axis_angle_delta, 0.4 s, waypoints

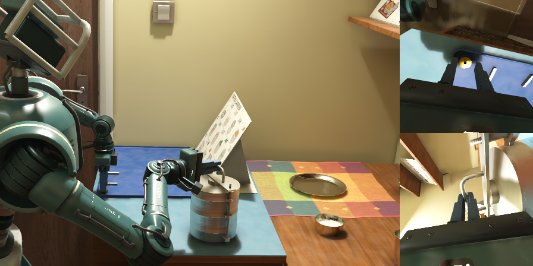R 550 132 214, 91 40 -8, -7 -2 -100, 7. L 261 453 34, 0 0 -100, 19 98 0, 36. Base. Camera 91 -1306 797, 26 92 -31, 97 -26 5

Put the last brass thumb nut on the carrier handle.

right position: 0.0 0.0 0.0; rotation: -0.56 -0.10 0.82 0.6; gripper: 0.0
left position: 0.1 0.4 -1.0; rotation: -0.04 -0.89 -0.45 0.2
base: 0.0 0.0 0.0
